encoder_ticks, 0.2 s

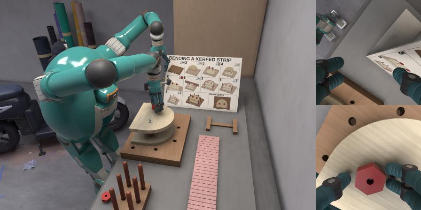R joints 126 38 -89 104 -70 76 -48, 395 33 159, 0 0 -100, 73 -68 -1, 44, tips 0 -31 145, 12 29 146, -12 30 147. L joints 150 105 -111 139 -64 89 105, 300 291 225, 0 1 -100, 69 72 0, 62, tips 0 40 146, 12 -39 147, -12 -39 147. Torso joints 441. Base. Camera 815 -774 739, -38 76 -53, 91 42 -6
3485,2476,1034,3227,1247,2918,1500,44,0,-31,145,12,29,146,-12,30,147,3752,3244,785,3627,1319,3064,3240,62,0,40,146,12,-39,147,-12,-39,147,441,0,0,2048

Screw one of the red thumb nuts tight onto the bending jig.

3462,2477,1065,3228,1230,2944,1194,44,0,-31,145,12,29,146,-12,30,147,3754,3245,787,3627,1320,3066,3241,62,0,40,146,12,-39,147,-12,-39,147,440,0,0,2048
